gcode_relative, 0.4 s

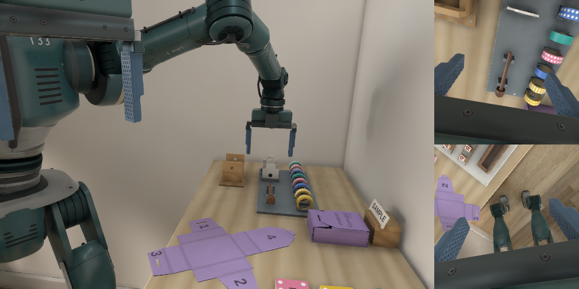R 443 -1 1131, 0 0 -100, 0 -100 0, 110. L 250 596 933, 0 0 -100, 80 60 0, 110. Base. Camera 748 -107 1186, -69 67 -27, 70 72 2

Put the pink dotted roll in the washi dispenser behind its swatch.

T2 G91 G1 X0.5 Y-0.9 Z-0.3 A-0.1 B0.1 C0.0 S70.0
